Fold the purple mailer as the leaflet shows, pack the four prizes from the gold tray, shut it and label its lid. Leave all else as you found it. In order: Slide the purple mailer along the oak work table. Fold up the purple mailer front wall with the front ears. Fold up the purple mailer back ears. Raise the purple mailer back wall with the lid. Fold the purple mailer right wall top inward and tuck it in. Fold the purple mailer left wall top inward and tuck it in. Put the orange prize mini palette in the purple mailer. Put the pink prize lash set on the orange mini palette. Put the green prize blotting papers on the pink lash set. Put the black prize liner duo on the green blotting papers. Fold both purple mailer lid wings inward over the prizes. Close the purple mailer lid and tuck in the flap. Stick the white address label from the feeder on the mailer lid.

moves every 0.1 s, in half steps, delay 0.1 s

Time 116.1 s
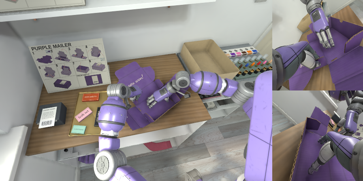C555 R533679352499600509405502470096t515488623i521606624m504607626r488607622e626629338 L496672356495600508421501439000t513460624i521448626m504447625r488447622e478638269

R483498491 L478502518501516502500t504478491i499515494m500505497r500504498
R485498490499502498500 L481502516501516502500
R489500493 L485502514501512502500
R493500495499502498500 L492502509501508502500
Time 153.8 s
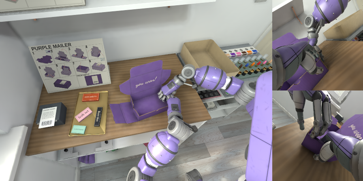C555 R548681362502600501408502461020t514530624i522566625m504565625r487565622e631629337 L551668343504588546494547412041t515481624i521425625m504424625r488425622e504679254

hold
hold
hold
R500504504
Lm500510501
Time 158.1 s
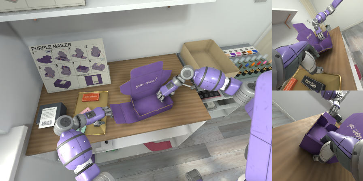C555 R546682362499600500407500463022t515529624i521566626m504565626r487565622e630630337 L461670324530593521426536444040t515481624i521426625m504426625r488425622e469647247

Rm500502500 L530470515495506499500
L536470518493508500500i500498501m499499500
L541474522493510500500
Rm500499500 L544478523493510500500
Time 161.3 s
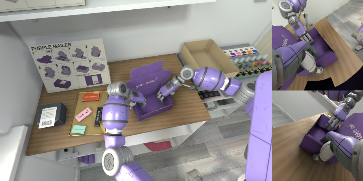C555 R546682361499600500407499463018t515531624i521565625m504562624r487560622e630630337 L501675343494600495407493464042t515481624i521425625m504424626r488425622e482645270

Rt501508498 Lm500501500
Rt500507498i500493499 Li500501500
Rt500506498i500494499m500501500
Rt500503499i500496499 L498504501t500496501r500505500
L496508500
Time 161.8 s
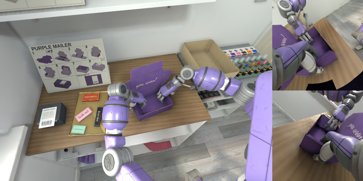C555 R546682361499600500407499463018t515531624i521565625m504563624r487559622e630630337 L501676343494600495407493464041t515481624i521425625m504424626r488426622e482645270

Ri500496500m500501501 L494510501t500496500r500505500
Rt501507498i500494499m500499500 L493510500t500494500r499500500
Rt501510498i500492499 L493508500r500499500
Rt501509498i500493499 L493508500t500495500r500499500
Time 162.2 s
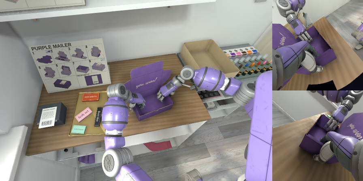C555 R546682361499600500407499463018t515531623i521565625m504563624r487559622e630630337 L500677343494600496407493464034t515474625i521425626m504425626r487428622e482645269

Rt501508498 L492508498t500495500
Rt500506499i500494499 L492506498t500495500
Rt500503499i500495499m500501500 L492506498
Rt500502500i500496500 L490506499t499496500i500501500r500501500
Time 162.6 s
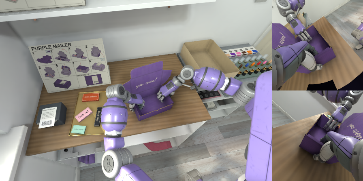C555 R546682361499600500407499463018t515531624i521565625m504562624r487559622e630630337 L499678342495600496407493464030t516469625i521424626m504424626r487427622e482646269

Rt500501500i500497500m500502501 L492506498t499496500r500501500
Rt500501500 Lt500496500i500501500r500501500
Rt500500499i500498500 L493506500499500498500t500496500
Rt500499500 L492506498502500492500t500495500
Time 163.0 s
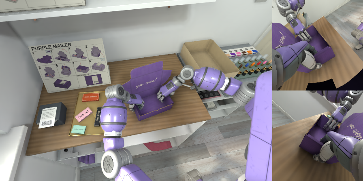C555 R546682361499600500407499463020t515530624i521565625m504564625r487559622e630630337 L498678342495600496407494464026t515464625i521423626m504423626r487425622e481646268

L492506498505498485500m500502499r500501500
Rt500502500 L490506499506498483500t500495499
Rt500503500r500506500 L490504499506500483500t501493497i500506499m500505499r500503499
Ri500497500r500499500 L493504500506500483500t502480491i500515497m500510498r501505499
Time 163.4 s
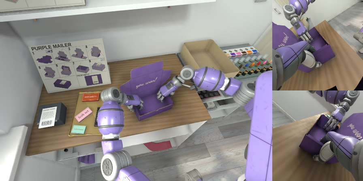C555 R546682361499600500407499463020t515529624i521565625m504564625r487560622e630630337 L498679342507600501407507464023t515460624i521422626m504422626r487424622e481648266

L495502499505498488500t504469483i499524494m500514496r501508498
Rt500501500i500498500 L496500500503498494500t505467482i499524494m501514496
Lt505471483r500508498
Lt504474485i500520494r500507499
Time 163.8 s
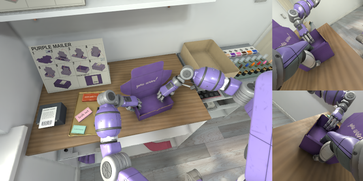C555 R545682361499600500407500463020t515529625i521564625m504564625r487559622e630630337 L496679341513599503408513464010t515453621i521428625m504428625r488428621e480649265

Lt504475486r500507499
Rt500501499
Lt504476486r500507498
R507518500t500500499i500501500m500501500r500502500 L502498503500500500500
R507510500t500497500i500504500m500505500r500508500 L499500503498500501500
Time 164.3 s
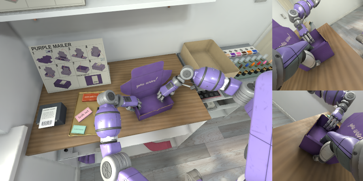C555 R545682361500600500407500463021t515528624i521564625m504564625r487559622e630630337 L496679341512599503408513464008t515453621i522429625m505429625r487429621e480649265

R507486500t500492500i500509500m500509500r501510500 L499500503497500506500
R504454500t500491500i500509500m500509500r501510500 L501500502495500512500t504478488m500509497r501507498
R500420500r500510500e500458507 L503500501495500515500i499520494m500509497
R499402498t500497500e501448506 L503502501494500517500
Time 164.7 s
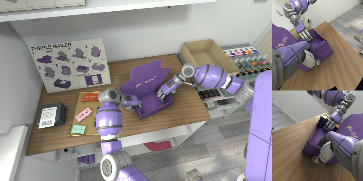C555 R546673361501600500407501463039t515520624i521574625m504574625r488571622e631626338 L496679342505600500407504464005t517451620i521430625m504431624r488432620e481648266

R492410491501508502500e505458504 L503502501494498513500
R482432478502518508500e519470501 L502502499497498506500t502478488
R472460468502528511500
R470484464503532512500
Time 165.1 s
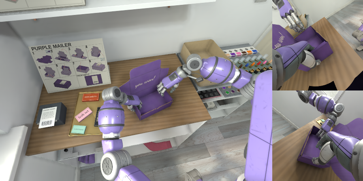C555 R543658357497600502403498474041t515519624i521574625m504574625r487575622e634619338 L496680341499600497407498463005t516452621i521431625m504431624r488433620e481647267

R468496461502534515500
R468502461502534515500
R468502461502532515500
R467502459502532515500
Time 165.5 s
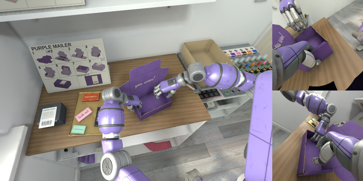C555 R536658350489599505401489496041t515519624i521574625m504574625r487575622e638618337 L496680341499600497407498463005t516452621i521431625m504431624r488433620e481647267

R470502460502532515500
R468502461504532514500e492500502
R467502459503534512500
R467500459502534515500
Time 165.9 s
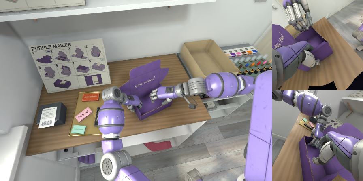C555 R528658340480597512405477522041t515519624i521574625m504574625r487575622e636619338 L496680341499600497407498463005t516451621i521431625m504431624r488433620e481647267

R468502461502532515500 Lt501478489i499520493m500508497r500504499
R467502464502532515500
R465502460502534515500
R465500460504534514500
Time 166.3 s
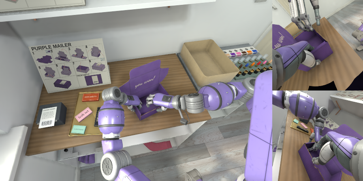C555 R521658332473594519417467544041t515519624i521574625m504574625r487575622e626627338 L496680341499600497407498463005t516451621i521431625m504432624r488433620e481647267

R463504461504532514500e424528493
R457514462504532514500e414530488
R453526474502526511500
R453540490501514506500
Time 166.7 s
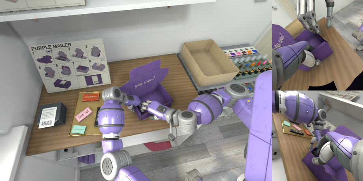C555 R512661325469591528432458560041t515519624i521574625m504574625r487575622e609633336 L496680341499600497407498463005t516451621i521431625m504432624r488433620e481647267

R466536501501504502500
R485518502
R498504501
hold
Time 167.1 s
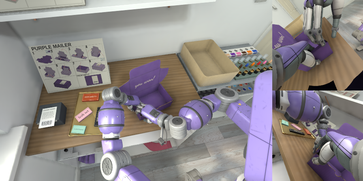C555 R507665325469591529434458562041t515519624i521574625m504574625r487575622e605637334 L496680341499600497407498463005t516451621i521431625m504432624r488433620e481647267

hold
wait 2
R501498497 L502500499
hold
R499498498 Lt501479489i499521493m500509497r500505499
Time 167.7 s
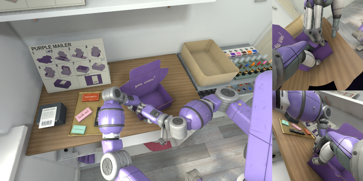C555 R508665325469591529433458561041t515519624i521574625m504574625r487575622e605637334 L497680341499600497407498463005t516451621i521431625m504432624r488433620e481647267

hold
hold
R509506504500490500500 L500502500t500481491i500519494m501507498
R517512506500480500500 L500504500t499487494i500515495m501505498r500503499
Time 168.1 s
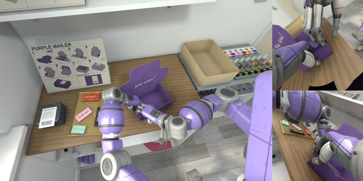C555 R508665325468591528432458560041t515519624i521574625m504574625r487575622e607637334 L496680341499600497407498463005t516452622i521431625m504432624r488434620e481647267

R515516505 Lt499489495i500513496m501504498
R503516501500494500500e513500502 L500506500t499491497i500511497m500503499r500502500
R497518499 L500506500500502500500t499492497m500502499
R500524500 Lt499493497i500509497
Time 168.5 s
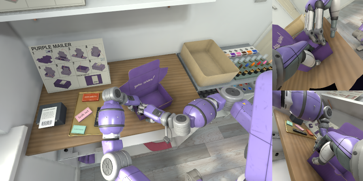C555 R510667325465590527428456554041t515519624i521574625m504576624r487575622e611637335 L497680341499600497407498463006t515453623i521432624m504433624r487435621e481647267

R500526500 Li500508498m500501500
R498530501m500498502 Lt500492497m500501500
R498530501
R499530503m500497503 Lt500493498
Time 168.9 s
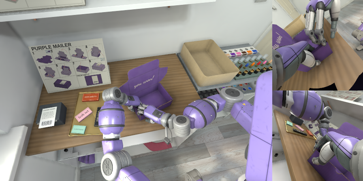C555 R510668325464589528429455554042t515519624i521574625m504577623r487575622e612638335 L497680341498600497407498463005t515454623i521433624m504433624r488436621e481647267

Rm501496503 Li500506498
hold
Rm501496503 Lt501492497
R499528503m500495503
